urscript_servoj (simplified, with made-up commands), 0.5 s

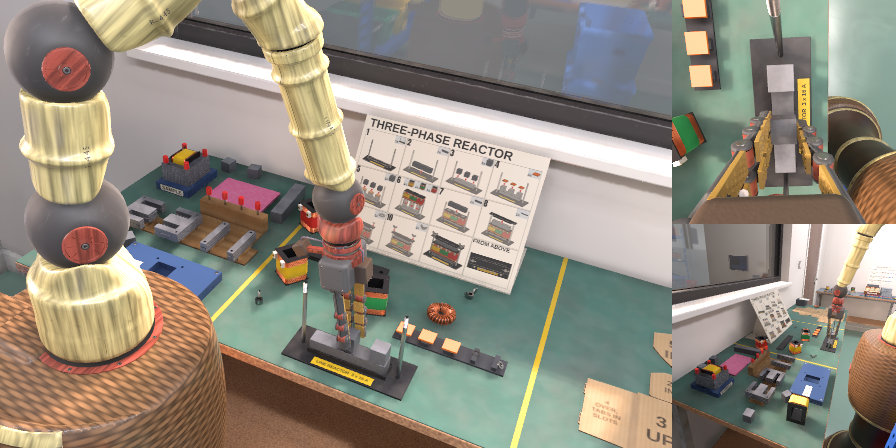R joints 37 4 46 111 -25 14 75, 343 -269 72, 1 -14 -99, -100 -4 0, 29. Torso joints 264. Base. Camera -445 -601 878, 75 35 -56, 46 -89 6
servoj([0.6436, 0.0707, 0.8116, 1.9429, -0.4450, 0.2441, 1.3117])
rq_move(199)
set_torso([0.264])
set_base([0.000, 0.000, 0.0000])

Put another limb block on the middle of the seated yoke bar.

servoj([0.6455, 0.0750, 0.8155, 1.9366, -0.4490, 0.2421, 1.3140])
rq_move(254)
